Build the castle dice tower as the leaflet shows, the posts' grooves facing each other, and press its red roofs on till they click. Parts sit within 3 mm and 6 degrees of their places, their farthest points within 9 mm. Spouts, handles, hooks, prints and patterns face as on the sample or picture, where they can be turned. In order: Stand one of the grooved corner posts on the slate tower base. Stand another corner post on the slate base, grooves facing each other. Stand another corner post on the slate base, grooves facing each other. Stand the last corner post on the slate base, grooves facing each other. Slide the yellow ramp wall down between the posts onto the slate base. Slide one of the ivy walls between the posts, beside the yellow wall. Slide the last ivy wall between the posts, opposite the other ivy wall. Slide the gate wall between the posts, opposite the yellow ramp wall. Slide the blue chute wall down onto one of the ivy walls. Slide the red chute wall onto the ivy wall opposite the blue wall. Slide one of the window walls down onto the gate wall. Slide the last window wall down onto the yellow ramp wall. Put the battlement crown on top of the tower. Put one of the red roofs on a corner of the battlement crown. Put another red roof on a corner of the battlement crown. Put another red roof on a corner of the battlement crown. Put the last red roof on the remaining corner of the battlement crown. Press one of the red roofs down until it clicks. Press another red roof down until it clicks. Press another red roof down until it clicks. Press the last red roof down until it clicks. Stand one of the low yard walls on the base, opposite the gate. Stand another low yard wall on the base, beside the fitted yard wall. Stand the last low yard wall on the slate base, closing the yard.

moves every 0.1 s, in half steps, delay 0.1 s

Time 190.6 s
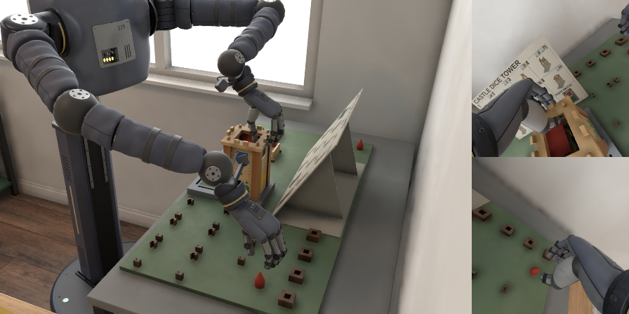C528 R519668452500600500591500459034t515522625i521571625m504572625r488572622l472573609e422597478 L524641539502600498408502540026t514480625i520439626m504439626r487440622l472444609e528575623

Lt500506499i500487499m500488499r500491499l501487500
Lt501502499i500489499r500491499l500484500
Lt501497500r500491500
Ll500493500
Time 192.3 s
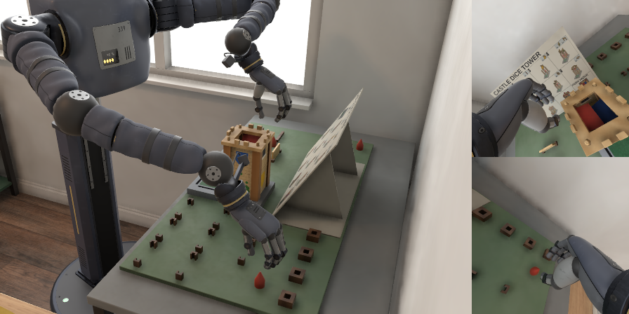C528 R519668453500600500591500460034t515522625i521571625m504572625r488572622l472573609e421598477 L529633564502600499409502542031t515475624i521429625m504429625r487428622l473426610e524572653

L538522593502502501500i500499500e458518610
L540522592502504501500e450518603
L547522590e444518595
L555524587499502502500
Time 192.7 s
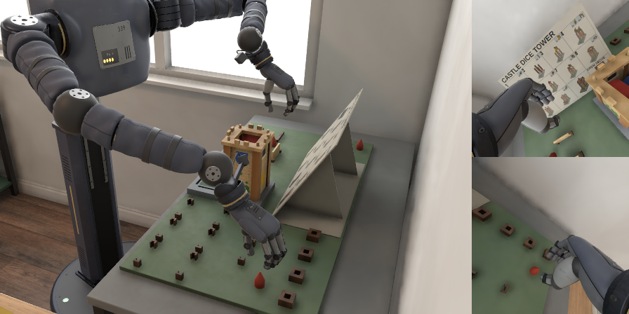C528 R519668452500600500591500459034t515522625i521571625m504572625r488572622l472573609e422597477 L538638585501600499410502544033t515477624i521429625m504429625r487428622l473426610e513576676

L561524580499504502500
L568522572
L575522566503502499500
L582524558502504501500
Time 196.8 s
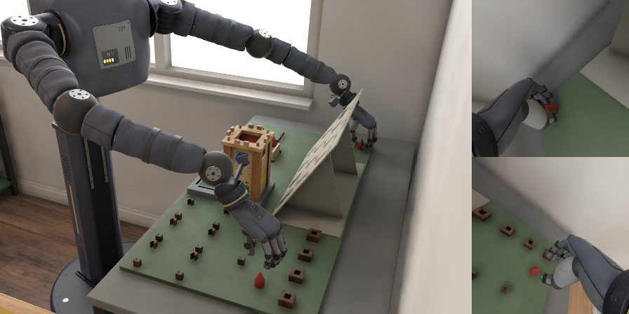C528 R519668452500600500591500459034t515522625i521571625m504572625r488572622l472573609e422597477 L613686622500600500414500551015t515466623i521436625m504436625r487440622l472437609e522605644

Lt503480493i500516495
Lt502482493i500515495m501507497
Lt502483494i499513496m500506498
L500498500t502487496i498511497m500505498
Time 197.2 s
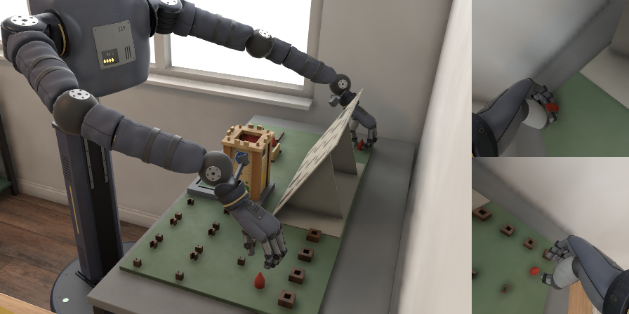C528 R519668452500600500591500459034t515522625i521571625m504572625r488572622l472573609e422597477 L613686622500600500414500551015t515467623i522437625m504436625r487440622l472439609e522605644

L498482499t502488496i498510497
L496464499t502489497i499510497
L484452499502496501500t502489497i500509497m500504499
L467448497500494500500t502489497e497424571
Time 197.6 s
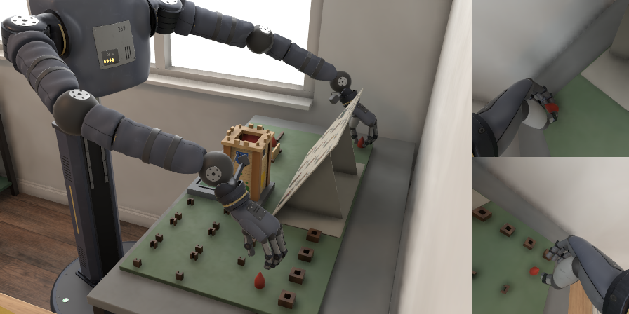C528 R519668452500600500591500459034t515522625i521571625m504572625r488572622l472573609e422597477 L613681621500600500414500551016t515468623i521437625m504436625r487440622l472439609e522597652

L454446497500492500500
L439448494499488502500i499508498
L427448490499486502500
L419444485499484502500t502489497i499507498
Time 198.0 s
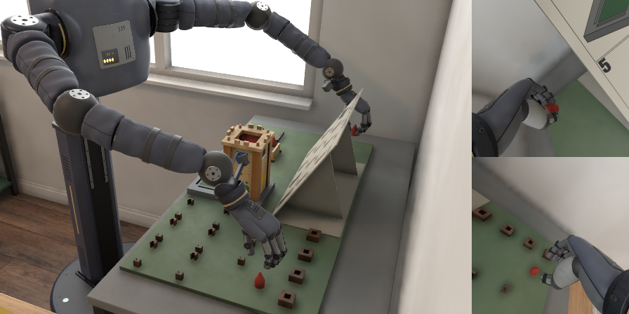C528 R519668452500600500591500459034t515522625i521571625m504572625r488572622l472573609e422597477 L601669620500600501410500544016t515468624i521437625m504436625r487440622l472439609e518580667

L414438481499482502500t502490497
L415436477500480500500m500503499
L417436471500480500500
L413446464501480503500
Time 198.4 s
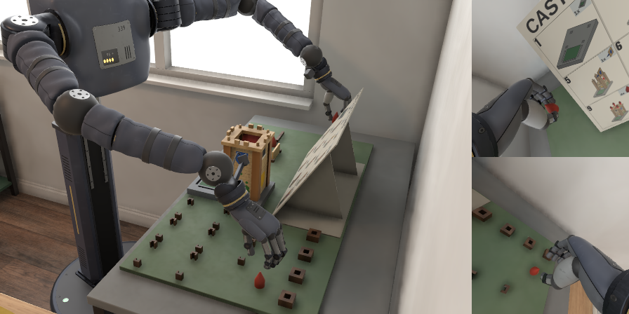C528 R519668453500600500591500459034t515522625i521571625m504572625r488572622l472573609e422597477 L583655616501600500405501531017t515468624i521437625m504436625r487440622l472439609e509577681

L411456457501478503500
L410464448500476500500
L411470444502476501500
L413474438501476503500
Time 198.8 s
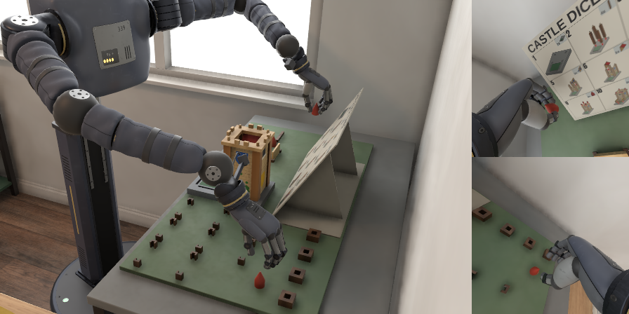C528 R519668453500600500591500459034t515522625i521571625m504572625r488572622l472573609e422597477 L563646605501600500401501514017t515468624i521437625m504436625r487440622l472439609e509577681

L418474432501474503500
L425476423501474503500
L431476417501476503500
L435476412502478501500e551476382
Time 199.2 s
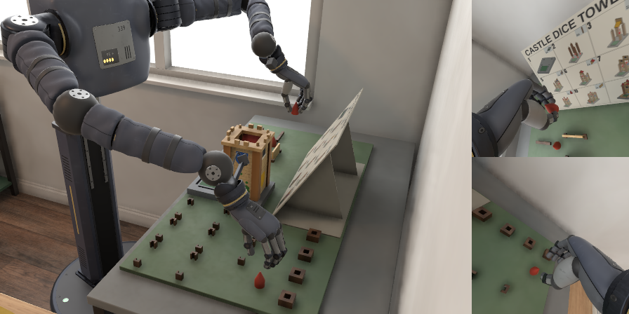C528 R519668453500600500591500459034t515522625i521571625m504572625r488572622l472573609e422597477 L546640590501600499400501495017t515468624i521437625m504436625r487440622l472439609e520574665

L440476410502478501500e544466373
L448476406499476502500e531468367
L453476403499478502500e518476367
L457480409502480501500
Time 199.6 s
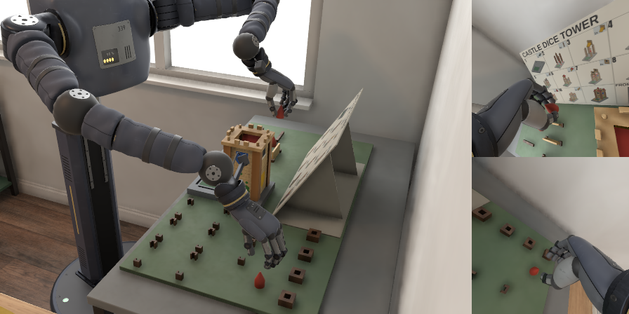C528 R519668452500600500591500459034t515522625i521571625m504572625r488572622l472573609e422597477 L533634567500600500403500476017t515468624i521437625m504436625r487440622l472439609e527567636

L465484416500482500500
L475490438500488500500
L485494463500492500500
L493496483
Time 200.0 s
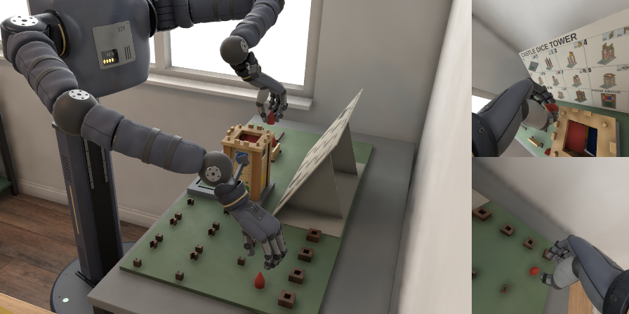C528 R519668452500600500591500459034t515522625i521571625m504572625r488572622l472573609e422597477 L527632553500600501406501466017t515468624i521437625m504436625r487440622l472439609e527567618

hold
hold
hold
hold
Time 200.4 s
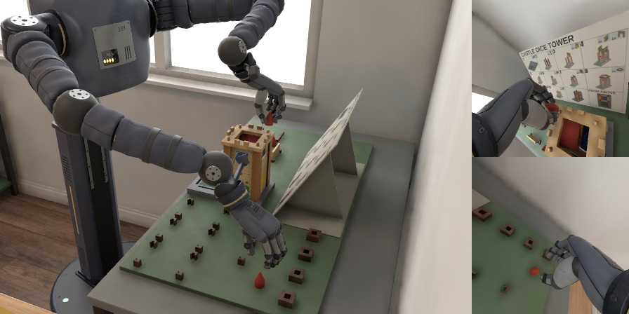C528 R519668452500600500591500459034t515522625i521571625m504572625r488572622l472573609e422597477 L527632552500600500406500465017t515468624i521437625m504436625r487440622l472439609e527567617

hold
hold
L498508499498500499500
L498514499497500497500
L498516499
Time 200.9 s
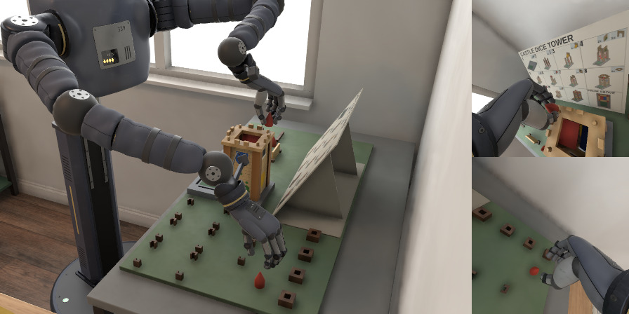C528 R519668452500600500591500459034t515522625i521571625m504572625r488572622l472573609e422597477 L527633551501600499406501465017t515468624i521437625m504436625r487440622l472439609e527568617

L498514499499498497500
L498510499
hold
L500504500
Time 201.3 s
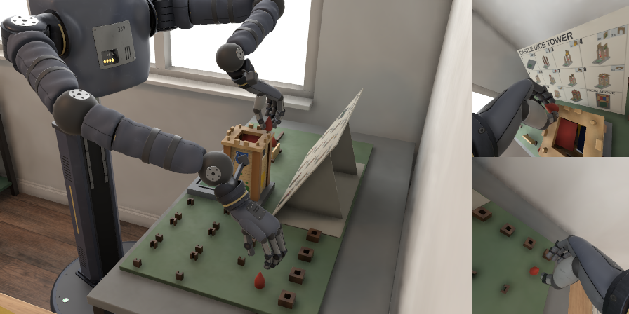C528 R519668452500600500591500459034t515522625i521571625m504572625r488572622l472573609e422597477 L527635551503600499406502465017t515468624i521437625m504436625r487440622l472439609e527569616

L500504500
L500504500
L500506500
L500508500
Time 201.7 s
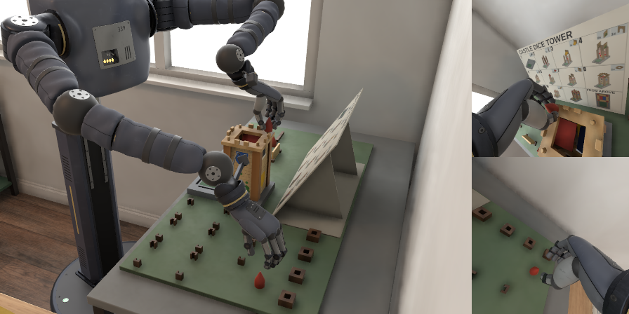C528 R519668452500600500591500459034t515522625i521571625m504572625r488572622l472573609e422597477 L527637551503600499406502465017t515468624i521437625m504436625r487440622l472439609e527570616

L500510500
Le500496500
Lt501491498m501503499
hold
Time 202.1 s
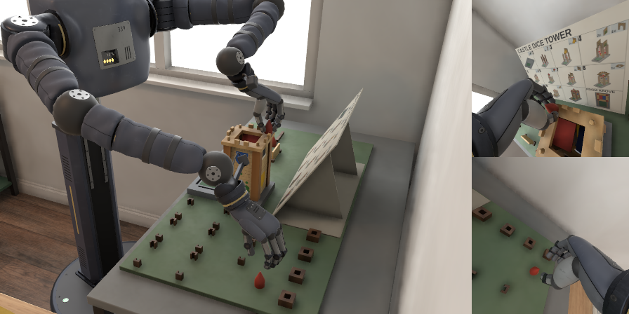C528 R519668452500600500591500459034t515522625i521571625m504572625r488572622l472573609e422597477 L527638551503600499406502465017t515468624i521437625m504436625r487440622l472439609e527569616

hold
Lt501495499i499504499m500501500
Lt500500499i500499500m499500500
Lt500501500i500498500m500498500r500498500l500498500
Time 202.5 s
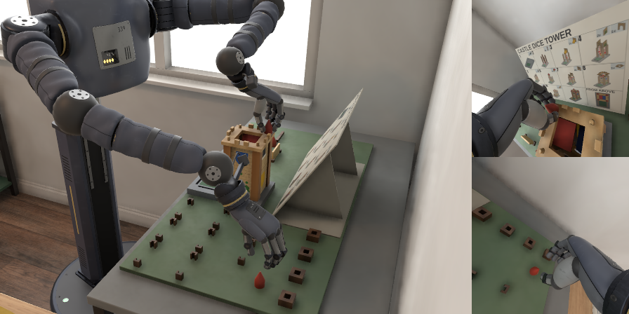C528 R519668452500600500591500459034t515522625i521571625m504572625r488572622l472573609e422597477 L527638551502600499406502465019t515469624i521436625m504436625r487440622l472439609e527569616

Lt500502500i500497500m500497500r500497500l500497500
Lt500503500i500496500m500496500r500495500l500495500
Lt500506500i500495500m500495500r500491500l500491500
Lr500491500l500491500
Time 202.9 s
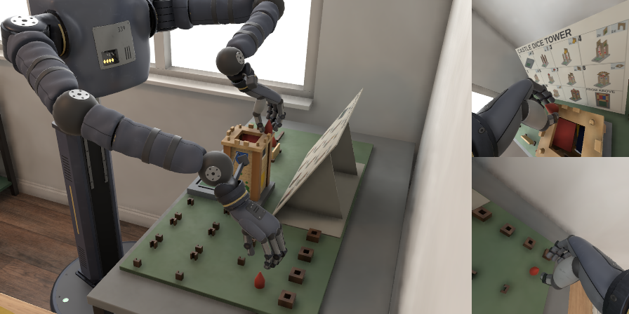C528 R519668452500600500591500459034t515522625i521571625m504572625r488572622l472573609e422597477 L527638551503600499406502465026t515473624i521431625m504431625r487434622l472433609e527569616

Lt500504500r500494500l500494500
hold
hold
hold
Lt500501501
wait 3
L498484499
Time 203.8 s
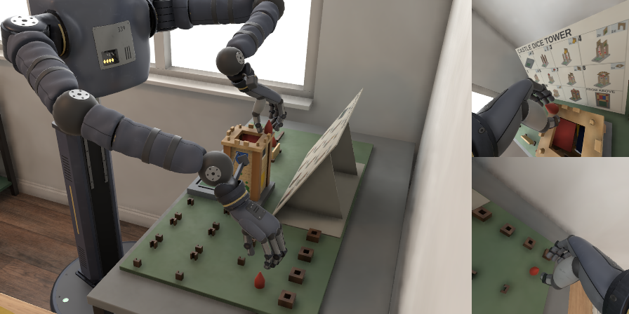C528 R519668452500600500591500459034t515522625i521571625m504572625r488572622l472573609e422597477 L527638551502600499406502465033t515477625i521429625m504429625r487428622l472427609e527569616

L499464502500502500500
L502450511500504500500
L504450527500510500500i500499500m500499500l500499500e499460540
L509488554500520500500e502476568
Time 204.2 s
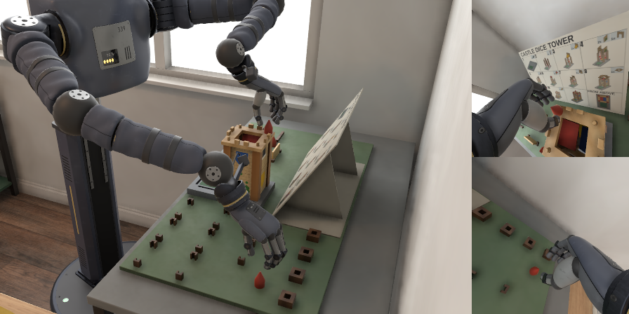C528 R519668452500600500591500459034t515522625i521571625m504572625r488572622l472573609e422597477 L527630553503600498406502467033t515477625i521429625m504429625r487428622l472427609e527564621

L513532579502528501500e505508601
L516556590501532503500e499528614
L516562590499532502500e490534621
L514562589500532500500e479536624
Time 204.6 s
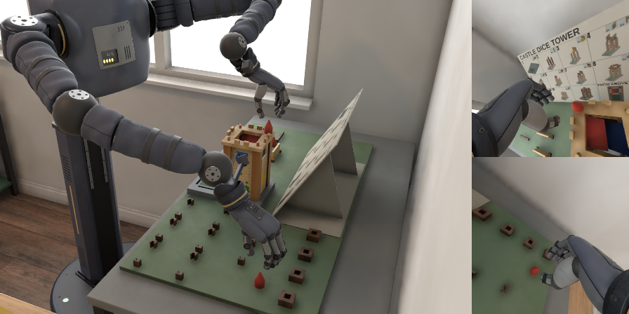C528 R520668453500600500591500459034t515522625i521571625m504572625r488572622l472573609e422597477 L530639572501600498400501491034t515477625i521428625m504428625r487428622l472426609e526568645

L512562589502532501500e467536622
L511562586502532501500
L512562587500532500500
L514562589500532500500
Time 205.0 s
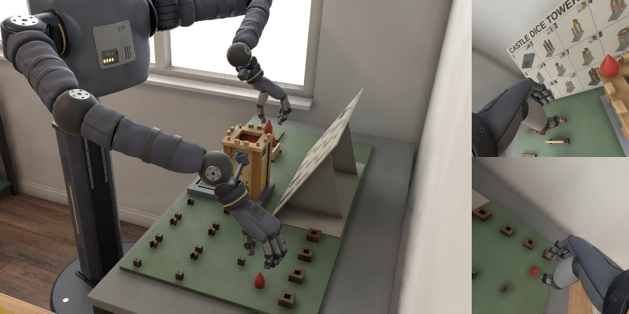C528 R519668452500600500591500459034t515522625i521571625m504572625r488572622l472573609e422597477 L533653592501600499401501516034t515477625i521428625m504428625r487428622l472426609e516576672

L514562589500532500500
L514562589500532500500
L514560587502532501500
L513556580502530501500e442498552
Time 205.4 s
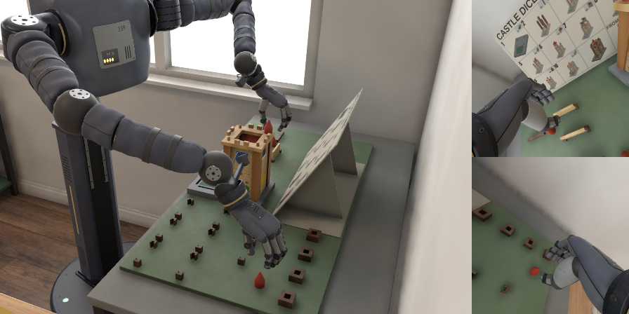C528 R519668453500600500591500459034t515522625i521571625m504572625r488572622l472573609e422597477 L535665609500600500407500538034t515477625i521428625m504428625r487428622l472426609e498581692

L511552572500526500500e461490533
L510538552500518500500e479492518
L506522532500512500500e489496509
L502508513
